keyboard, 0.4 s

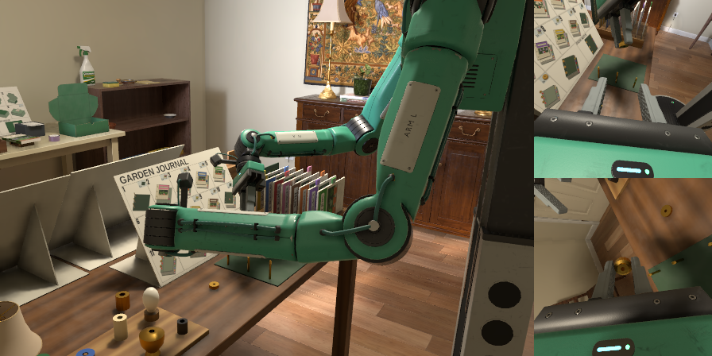R -38 431 1127, 2 66 -75, -41 69 60, 24. L -99 405 962, 35 35 87, 92 2 -38, 46. Base. Camera 612, 1 29 96, 100 -3 0

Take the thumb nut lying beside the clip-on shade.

R> d2 r19 s3 k13 e9 l4 x24 L> d2 r2 w4 i1 l1
